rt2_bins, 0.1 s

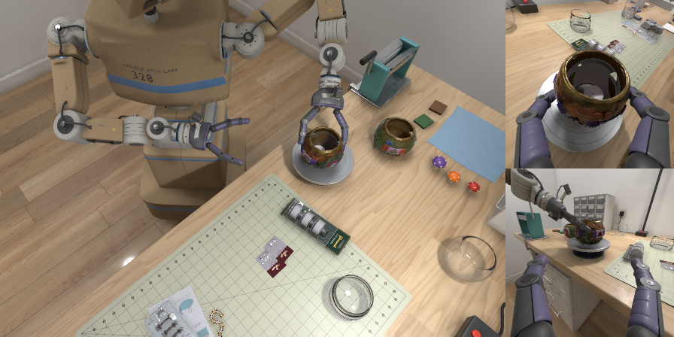R 362 273 87, 9 99 -4, 100 -9 0, 126, tips 0 -74 146, 0 74 147. L 365 503 96, 83 -7 -56, 5 -98 20, 105, tips 0 65 146, 0 -57 147. Camera 936 324 836, -54 -2 -84, -3 100 0

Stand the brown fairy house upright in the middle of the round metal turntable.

0 128 128 128 128 128 128 0 128 128 128 128 128 128 128 128 129 128 128 128 31 128 130 128 128 126 128
